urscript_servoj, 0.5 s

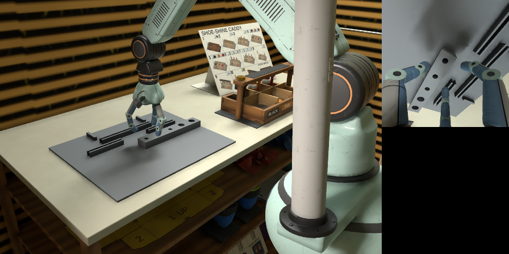R joints -6 36 98 -1 36 6, 509 58 61, 4 1 -100, 100 2 4, 70, tips 0 -43 147, 37 22 147, -37 21 147. Torso joints 271. Base. Camera -281 665 527, 64 -64 -43, -70 -71 2
servoj([-0.1070, 0.6228, 1.7119, -0.0170, 0.6288, 0.1001])
rq_move(130)
set_thumb([0.000, -0.043, 0.147])
set_index([0.037, 0.022, 0.147])
set_middle([-0.037, 0.021, 0.147])
set_torso([0.271])
set_base([0.000, 0.000, 0.0000])

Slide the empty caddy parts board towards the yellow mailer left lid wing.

servoj([-0.1072, 0.6817, 1.7099, -0.0186, 0.5726, 0.1025])
